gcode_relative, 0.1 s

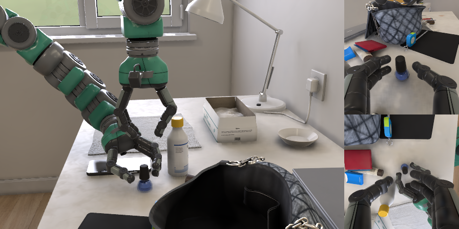R 652 -413 146, 0 1 -100, -86 51 0, 32, tips 0 -25 145, 12 24 146, -12 25 147. L 650 -384 41, 8 -94 -34, -99 -4 -12, 40, tips 0 29 146, 12 -28 146, -12 -28 146. Camera 407 -1041 390, 41 86 -30, 90 -44 -2

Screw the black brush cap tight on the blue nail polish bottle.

T1 G91 G1 X0.0 Y0.0 Z0.0 A0.0 B0.0 C0.0 S31.9
T2 G91 G1 X-0.2 Y-1.2 Z-2.6 A0.6 B-1.5 C-0.7 S40.4
